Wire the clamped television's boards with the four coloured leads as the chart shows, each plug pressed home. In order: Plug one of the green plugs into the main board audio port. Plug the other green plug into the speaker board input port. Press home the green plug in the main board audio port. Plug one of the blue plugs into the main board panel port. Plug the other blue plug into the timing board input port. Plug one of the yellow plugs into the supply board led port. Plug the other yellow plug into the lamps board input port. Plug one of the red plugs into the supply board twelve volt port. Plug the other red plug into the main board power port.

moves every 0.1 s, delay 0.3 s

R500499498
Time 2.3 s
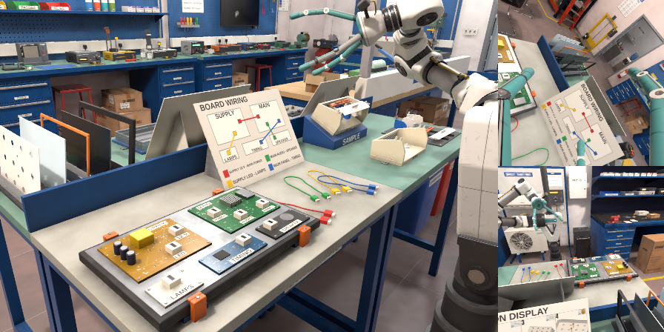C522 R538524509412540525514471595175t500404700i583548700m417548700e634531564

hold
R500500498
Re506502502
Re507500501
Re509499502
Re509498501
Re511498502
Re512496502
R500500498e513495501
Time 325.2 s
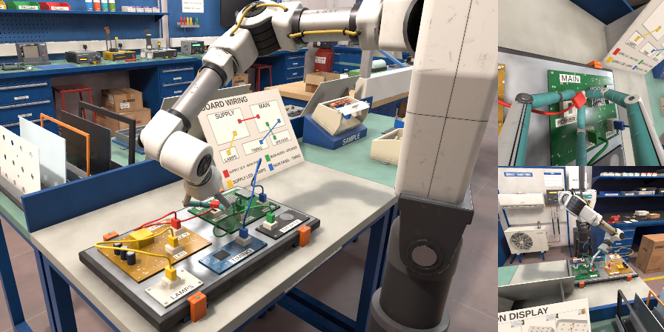C522 R482614471511568572591464521020t500482699i512507699m485510700e509508478

R501494499t500517494i490495496m520482490
R501495498t500520493i487493495m523479488
hold
Rm523478488
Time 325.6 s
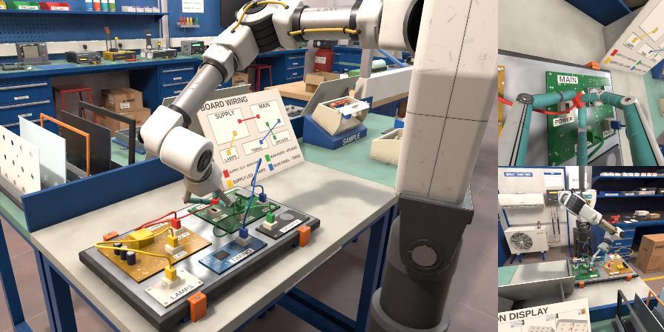C522 R482612471510568572591464521012t500484699i505503695m487510699e510507479

R500498499i489494495
hold
hold
R500498499498501500500m523477487
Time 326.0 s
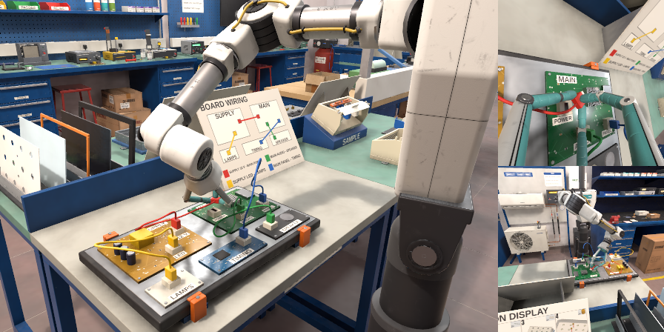C522 R482611471511568572591464521011t500484699i504502695m487510699e510506479

R500497499496502501500
R500496500492503502500e512492516
R500495500488505503500i490495495m522476487e518490523
R501494501484507504500
R501493501481509504500
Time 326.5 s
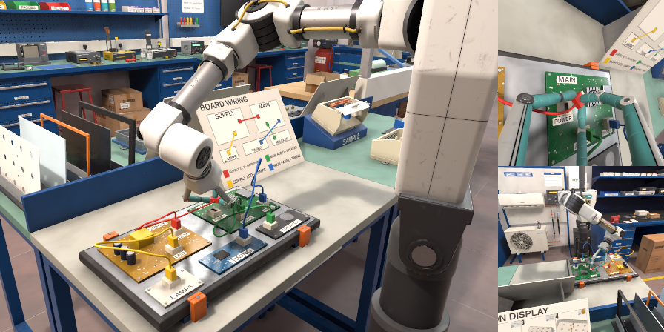C522 R482611471511570571591464520011t500484699i503502695m486510699e510506480

R501493502480509505500
R501492502479510506500i491496497m523475487
R501493502479510507500
R501493502479510508500t500521492
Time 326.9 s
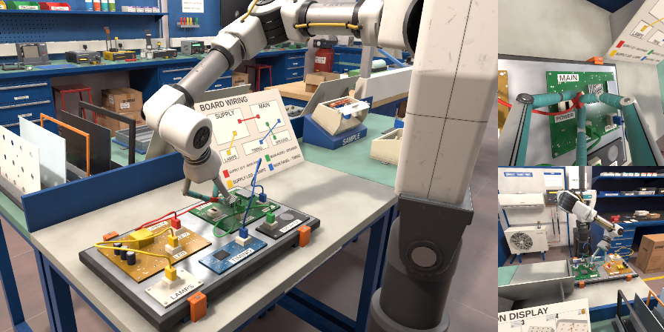C522 R483610471513580558594471519011t500484699i503502695m486509699e517503488

R501493503480510508500
R502493502480509509500i492497497m523474486
R502494502480509509500
R502494502480509510500
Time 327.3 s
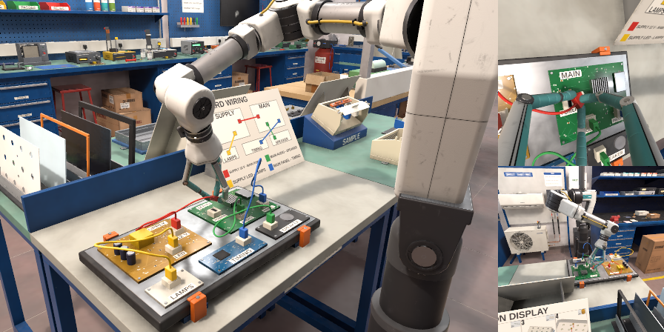C522 R483609470513592536597481514011t500484699i503502695m486509699e530502500

R503495502480510510500t499521492i493497498
R504496501481510511500
R504497501481510512500
R504499500482510512500t499522492i494498498m523473486e553510516
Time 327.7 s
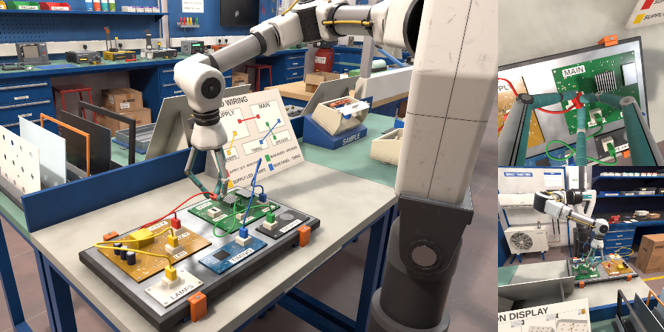C522 R483608470506599513600493507011t500484699i503502695m486509699e545503509

R504500500482510513500
R504501499482510513500
R504502499482510514500t499522491i495498498m524472485
R504502500483509514500
